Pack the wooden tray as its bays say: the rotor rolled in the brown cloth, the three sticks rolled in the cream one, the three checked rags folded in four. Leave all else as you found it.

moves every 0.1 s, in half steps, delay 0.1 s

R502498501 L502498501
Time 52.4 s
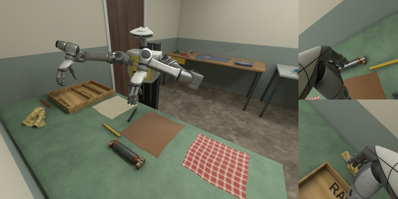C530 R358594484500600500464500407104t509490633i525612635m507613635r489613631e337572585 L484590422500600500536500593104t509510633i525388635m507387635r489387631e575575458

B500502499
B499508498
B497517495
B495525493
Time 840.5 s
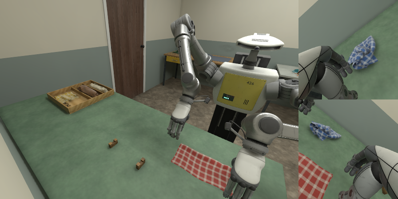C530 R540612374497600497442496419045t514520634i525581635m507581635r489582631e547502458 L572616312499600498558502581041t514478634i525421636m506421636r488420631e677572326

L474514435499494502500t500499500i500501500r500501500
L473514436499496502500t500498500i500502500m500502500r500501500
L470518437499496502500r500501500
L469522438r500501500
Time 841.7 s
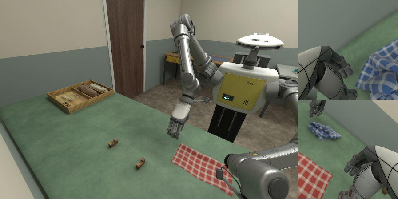C530 R540612374497600497442496419045t514520634i525581635m507581635r489582631e547501458 L555630278500600499552501585035t514475634i525424636m506424636r488423631e651580338

hold
hold
hold
L502498504
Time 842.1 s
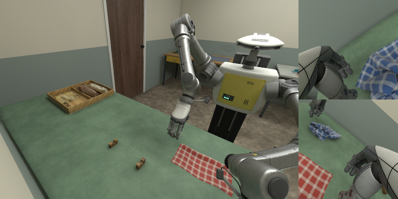C530 R540612374497600497442496419045t514520634i525581635m507581635r489582631e547501458 L555630278499600498552502585035t514475634i525424636m506424636r488423631e651580338

hold
hold
L494516501500504500500
L488534499500506500500
L488538499500506500500
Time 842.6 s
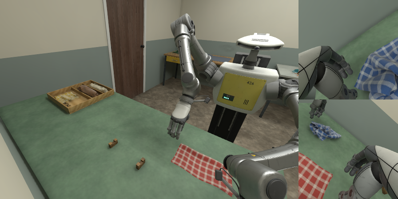C530 R540612375497600497442496419045t514520634i525581635m507581635r489582631e547501458 L554632278499600498554502584035t514475634i525424636m506424636r488423631e650581338

L490530503500506500500
L496520505
L499516504
L502512504499500502500
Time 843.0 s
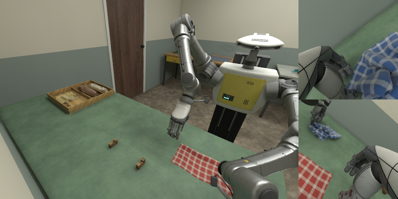C530 R540612374497600497442496419045t514520634i525581635m507581635r489582631e547501458 L551639278500600499557501582035t514475634i525424636m506424636r488423631e646584342

L502512504
L503510502e491504508
L503508502e491498508
Le491502508
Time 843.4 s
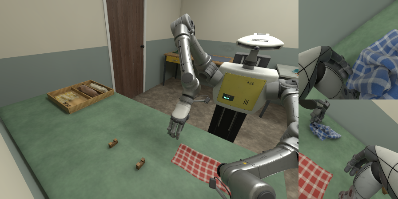C530 R540612375497600497442496419045t514520634i525581635m507581635r489582631e547501458 L551641278499600498557502582035t514475634i525424636m506424636r488423631e645586342

hold
hold
hold
Lt500498500i500502500m500503500r500501500
Li500501500m500501500r500505500
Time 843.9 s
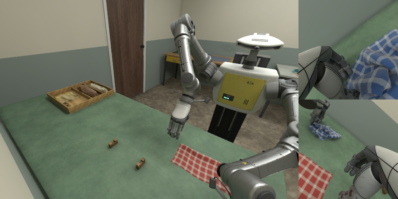C530 R540612375497600497442496419045t514520634i525581635m507581635r489582631e547501458 L551641278499600499557502582035t514475634i525424636m506424636r488423631e645585342

Lt501487497i500507498m500504498r500507500
Lt502475493i499513496m500507497r500506500
Lt503470490i499516495m500508497
Lt501479492i499512497m500507498r500502500
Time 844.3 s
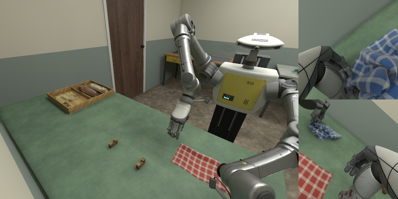C530 R540612375497600497442496419045t514520634i525581635m507581635r489582631e547502458 L551642278499600499557502582016t517463632i524432633m506429634r489430631e645585342

Lt500489496i499507499m500505500r500503500
Lt499490496i499508498m500504500r500504500
Lt499492497i499508498m500503500r500504500
Lt500491497i499510498m500503500r500504500
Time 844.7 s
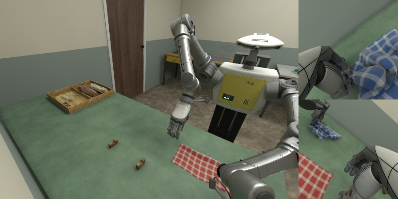C530 R540612375497600497442496419045t514520634i525581635m507581635r489582631e547501458 L551642278499600498557502582000t519451629i524437633m506437633r489433631e645585342

Lt500489496i499511497m500503500r500503500
L505500504t500486494i499512496m500504499r500503500
Lt501484493i498514495m500505499r500503500
Lt501483493r500503500
